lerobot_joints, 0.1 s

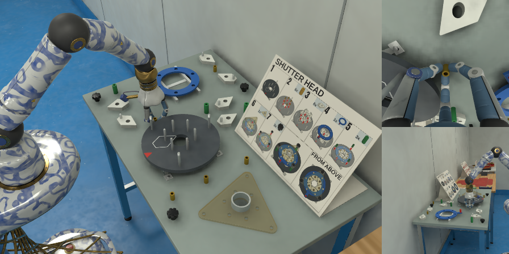R joints 11 40 28 104 -30 42 -7, 521 67 22, 2 -4 -100, 76 65 -1, 15, tips 0 -15 147, 14 8 147, -14 8 147. Torso joints 534. Base. Camera 178 -960 994, 31 66 -69, 89 -46 -4
{"j1.pos": 11.4, "j2.pos": 40.0, "j3.pos": 27.6, "j4.pos": 104.4, "j5.pos": -30.3, "j6.pos": 42.4, "j7.pos": -6.7, "grip.pos": 11, "thumb_x.pos": 0.0, "thumb_y.pos": -14.8, "thumb_z.pos": 146.7, "index_x.pos": 13.8, "index_y.pos": 7.7, "index_z.pos": 146.6, "middle_x.pos": -13.8, "middle_y.pos": 7.7, "middle_z.pos": 146.7, "t1.pos": 533.6, "forward.pos": 0.0, "left.pos": 0.0, "turn_left.pos": 0.0}

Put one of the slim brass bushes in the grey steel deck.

{"j1.pos": 11.4, "j2.pos": 40.0, "j3.pos": 27.6, "j4.pos": 104.4, "j5.pos": -30.3, "j6.pos": 42.4, "j7.pos": -6.7, "grip.pos": 0, "thumb_x.pos": 0.0, "thumb_y.pos": -9.8, "thumb_z.pos": 146.7, "index_x.pos": 9.8, "index_y.pos": 5.8, "index_z.pos": 146.6, "middle_x.pos": -8.8, "middle_y.pos": 5.7, "middle_z.pos": 146.7, "t1.pos": 533.6, "forward.pos": 0.0, "left.pos": 0.0, "turn_left.pos": 0.0}
